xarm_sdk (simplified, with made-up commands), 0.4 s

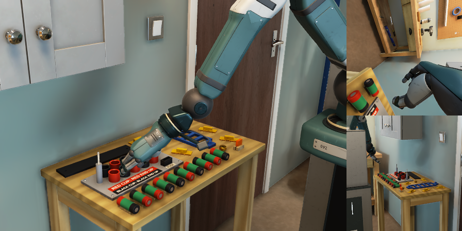R 491 -379 136, -1 -61 -79, 100 0 -1, 28, tips 15 17 125, 16 75 126, 6 44 74. Base. Camera 1113 301 628, -70 -62 -35, -66 75 2
arm.set_servo_cartesian([490.8, -378.9, 136.0, -179.3, 37.9, 90.3])
arm.set_gripper_position(248)
arm.move_thumb(15.2, 16.6, 125.0)
arm.move_index(15.6, 75.3, 125.8)
arm.move_middle(5.9, 43.8, 74.1)
base.move(0.0, 0.0, 0.0)

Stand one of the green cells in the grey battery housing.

arm.set_servo_cartesian([487.4, -381.1, 68.7, -178.5, 38.2, 90.9])
arm.set_gripper_position(157)
arm.move_thumb(15.3, 25.3, 123.6)
arm.move_index(15.6, 66.9, 124.3)
arm.move_middle(6.9, 43.8, 74.1)
base.move(0.1, 0.0, 0.0)
